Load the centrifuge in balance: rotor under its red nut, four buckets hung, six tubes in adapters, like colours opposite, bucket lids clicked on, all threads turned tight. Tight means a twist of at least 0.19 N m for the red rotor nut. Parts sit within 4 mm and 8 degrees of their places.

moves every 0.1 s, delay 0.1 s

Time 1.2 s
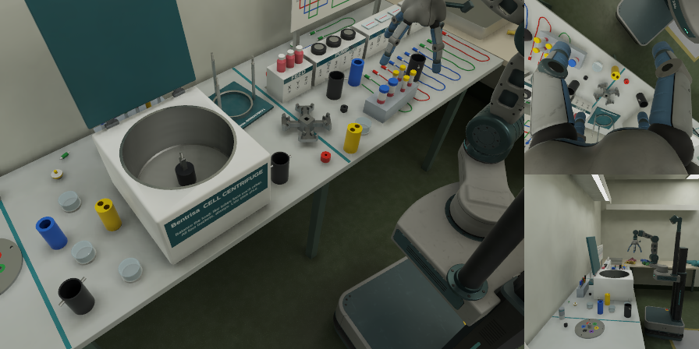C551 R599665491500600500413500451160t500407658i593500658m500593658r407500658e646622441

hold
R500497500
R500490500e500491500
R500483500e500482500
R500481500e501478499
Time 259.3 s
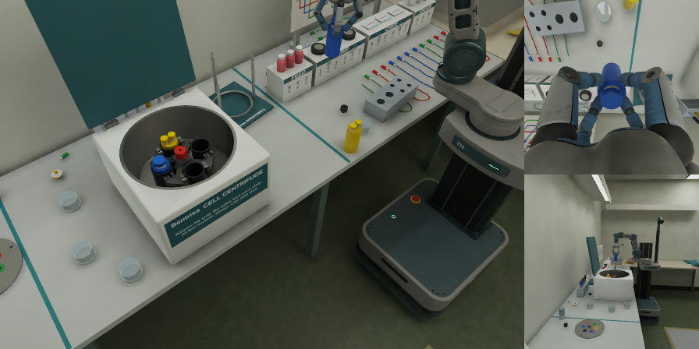C551 R553677539500600500400500509042t500470656i530500657m500531657r469500657e621617516

Ri477501489r521501491 B563500499
Ri477501489r521501491 B567500500
Ri477502489r521502491 B569500500
Ri477502489r521502491 B570500500
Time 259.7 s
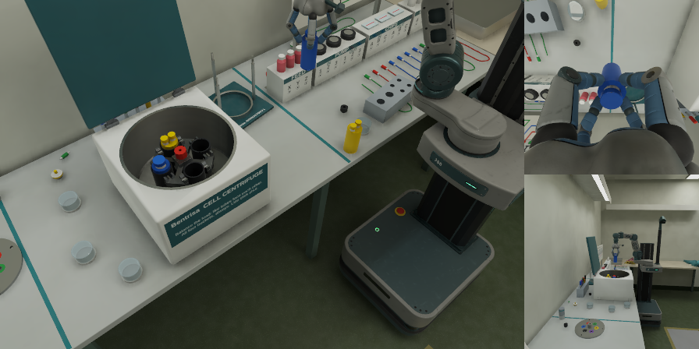C551 R531677522500600500400500509042t500470656i530500657m500531657r469500657e599617499

Ri477502489r521502491 B570500500
Ri477502489r521502491 B570500500
Ri477502489r521502491 B570500499
Ri477502489r521502491 B568500499
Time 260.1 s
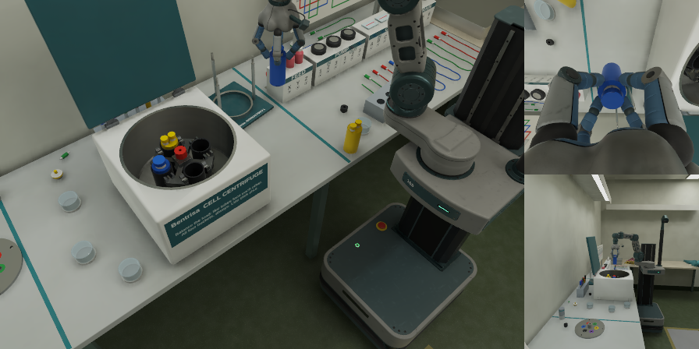C551 R507677503500600500400500509042t500470656i530500657m500531657r469500657e575617480

Ri477502489r521502491 B566500500
Ri477502489r521502491 B562500500
Ri477502489r521502491 B558500500
Ri477502489r521502491 B554500500
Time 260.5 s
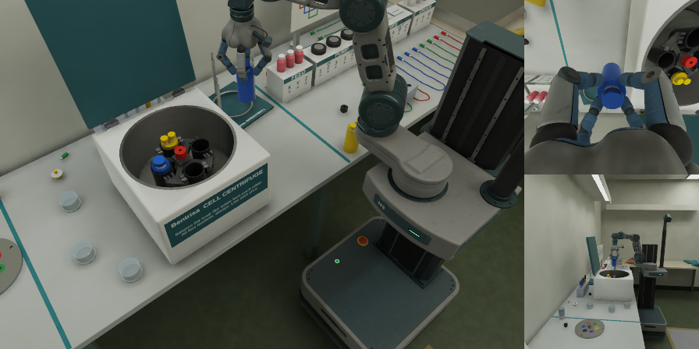C551 R481677483500600500400500509042t500470656i530500657m500531657r469500657e547617458

Ri477502489r521502491 B549500500
Ri477502489r521502491 B544500500
Ri477502489r521502491 B538500500
Ri477502489r521502491 B531500500
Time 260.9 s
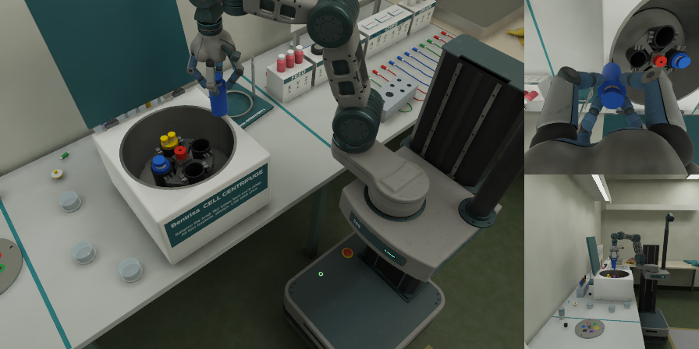C551 R466677471500600500400500509042t500470656i530500657m500531657r469500657e534617448

Ri477502489r521502491 B523500500
Ri477502489r521502491 B516500500
Ri477502489r521502491 B510500500
Ri477502489r521502491
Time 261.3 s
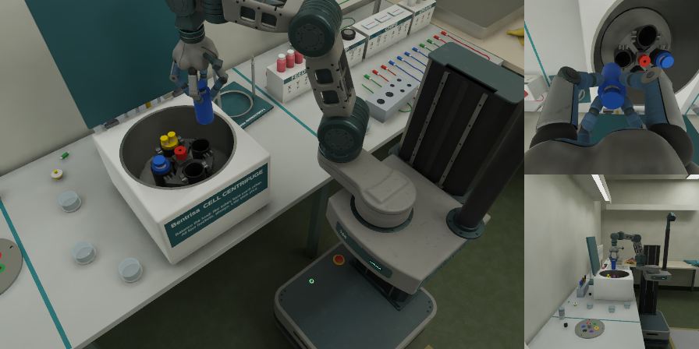C551 R457677464500600500400500509042t500470656i530500657m500531657r469500657e526617441

Ri477502489r521502491
Ri477502489r521502491
Ri477502489r521502491
Ri477502489r521502491
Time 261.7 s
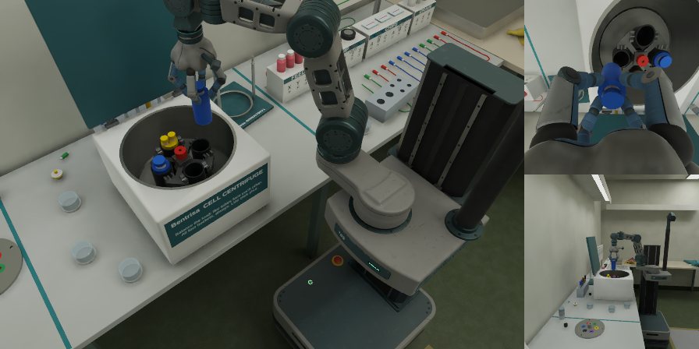C551 R457677464500600500400500509042t500470656i530500657m500531657r469500657e525617440

Ri477502489r521503491
Ri477503489r521503491
Ri477503489r521503491
Ri477503489r521503491
Ri477503489r521503491
Ri477503489r521503491
R500495499i477503489r521503491
R499490497i477503489r521503491
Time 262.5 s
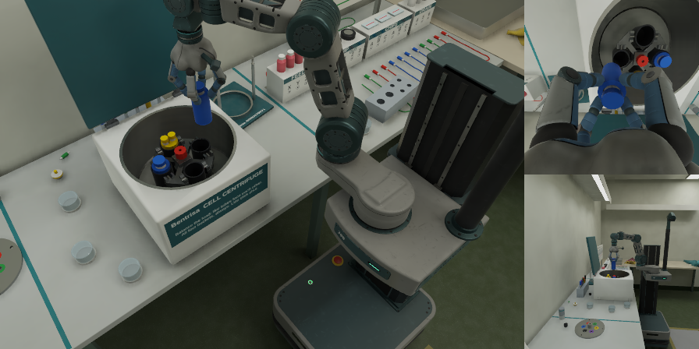C551 R457677464500600500400500509042t500470656i530500657m500531657r469500657e525617440

R497497493i477503489r521503491
R495511490i477503489r521503491
R494520488i477503489r521503491
R495521489i477503489r521503491
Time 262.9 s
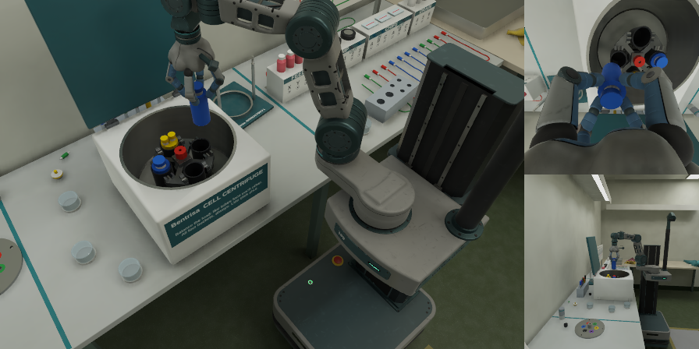C551 R456677461500600500400500509042t500470656i530500657m500531657r469500657e524617439

R495522489i477503489r521503491
R495525490500501500500i477503489r521503491
R497524494i477503489m501478490r521503491
R499520498i477503489m501478490r521503491
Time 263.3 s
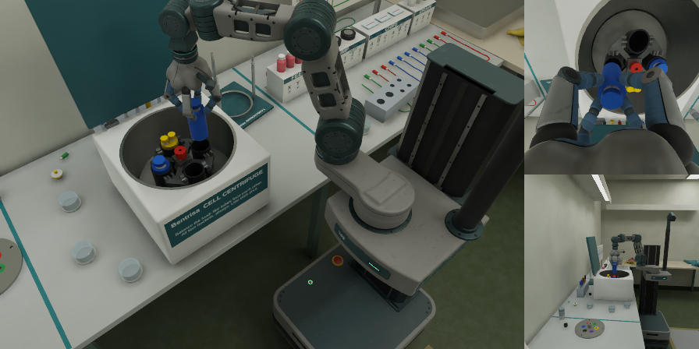C551 R453687457500600500400500510042t500470656i530500657m500531657r469500657e523617438

R501512500i477503489m501478490r521503491
Ri477503489r520503491
Ri477503489r520503491
R500499500i477503489r520503491
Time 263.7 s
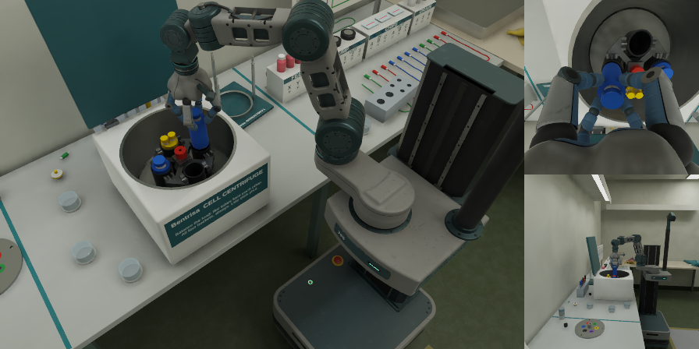C551 R453693456500600500401500510042t500470656i530500657m500531657r469500657e522618438

Ri477503489r521503491
Ri477503489m501478490r520503491
Ri477503489m501478490r520503491
Ri477503489m501478490r520503491
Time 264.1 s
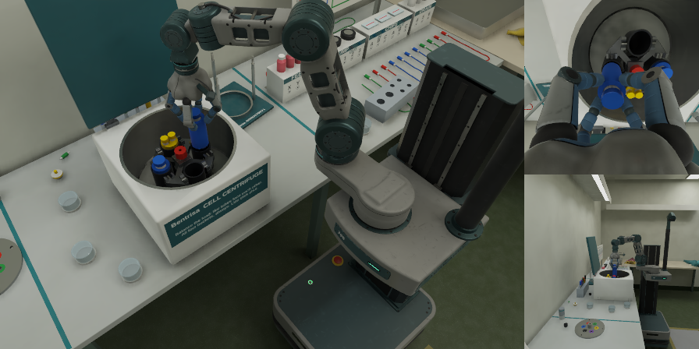C551 R453693456500600500401500510042t500470656i530500657m500531657r469500657e522618438

Ri477503489m501478490r520503491
Ri477503489m501478490r520503491
Ri477503489m501478490r520503491
R500501500i477503489m501478490r520503491
R500503499i477503489m501478490r520504491
R500504499i477503489m501478490r520504491
R500504500i477503489m501478490r520504491
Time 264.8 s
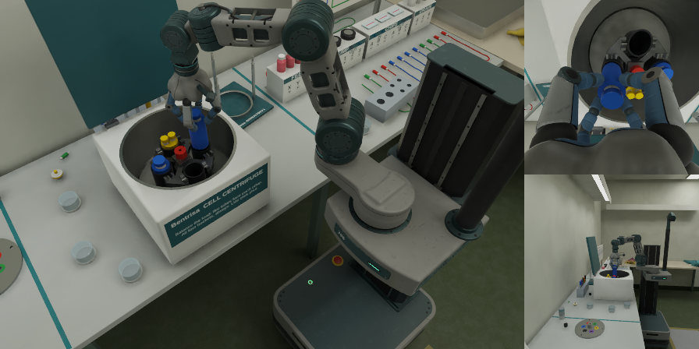C551 R453694456500600500401500510042t500470656i530500657m500531657r469500657e522618438

R500503500i477503489m501478490r520504491
R500503500i477504489m501478490r520504491
R500503500i477504490m501478490r520504492
R500504500i477504490m501478490r520504492
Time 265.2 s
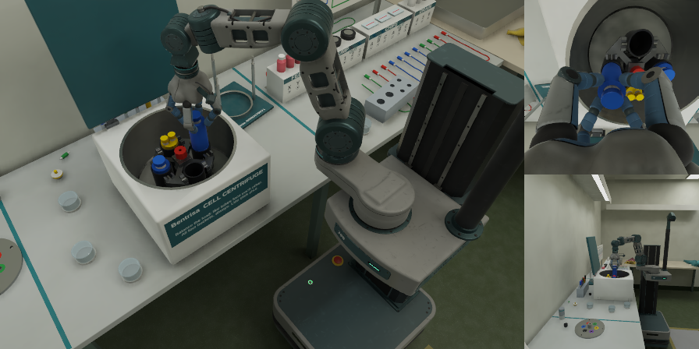C551 R453696456500600500401500510042t500470656i530500657m500531657r469500657e522618438

Ri477504490m501478490r520504492
Ri477504489m501478490r520504491
Ri477504489m501478490r520504491
Ri477504489r520504491
Ri477504490r520504492
R501501499i477504490r520504492
R501504499i477504490r520504492
